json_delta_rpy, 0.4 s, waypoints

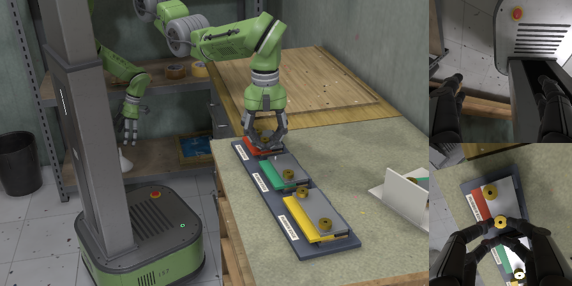R 113 -708 925, 0 0 -100, 83 -56 1, 17, tips 18 -16 147, 18 17 147, -18 6 143, -18 -7 143. L 59 188 552, -42 0 -91, 0 -100 0, 126, tips 18 74 147, 18 -74 147, -18 -74 147, -18 74 147. Base. Camera -451 -1445 1465, 43 75 -50, 85 -53 -5

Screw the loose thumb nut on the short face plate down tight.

{"right": {"position": {"x": -7.6, "y": 13.2, "z": 0.0}, "rotation": {"roll": 0.4, "pitch": 0.1, "yaw": -51.6}, "grip": 0.02, "thumb": {"thumb_x": 0.1, "thumb_y": 9.5, "thumb_z": -3.4}, "index": {"index_x": 0.0, "index_y": -14.8, "index_z": -5.8}, "middle": {"middle_x": 0.0, "middle_y": -3.6, "middle_z": -1.8}, "ring": {"ring_x": 0.0, "ring_y": 3.7, "ring_z": -1.8}}, "left": {"position": {"x": 0.1, "y": 0.0, "z": 0.0}}, "base": {"forward": -0.1, "left": -0.1, "turn_left": 0.0}}
